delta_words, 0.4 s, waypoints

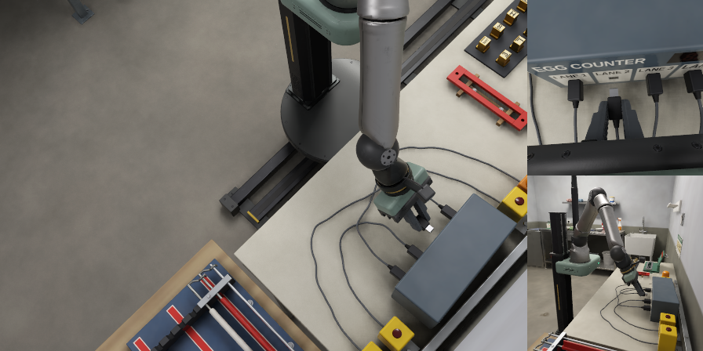R 175 1157 347, 40 84 -37, -67 0 -74, 17. Camera 1204, -12 92 37, 99 13 0

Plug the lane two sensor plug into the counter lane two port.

R right 2 down 2 near 2 tipaway 0 close 17
